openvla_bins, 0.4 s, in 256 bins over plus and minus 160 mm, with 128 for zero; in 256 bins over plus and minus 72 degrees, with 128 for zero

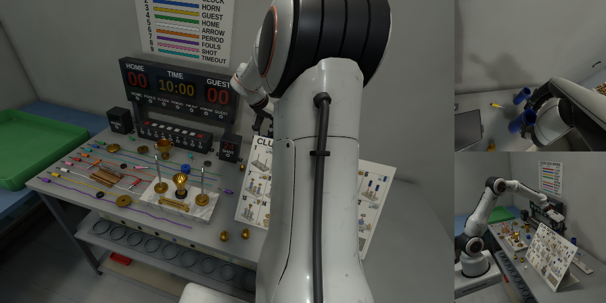R 150 -46 834, -8 78 62, 90 -21 38, 33, tips 22 38 176, 34 93 178, 9 93 178, -14 58 84, -30 58 76. Base. Camera 634, 8 -78 -62

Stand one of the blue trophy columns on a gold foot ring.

128 70 79 128 126 126 34 128 128 128 128 128 128 128 128 128 128 129 126 128 128 127 128 128 128
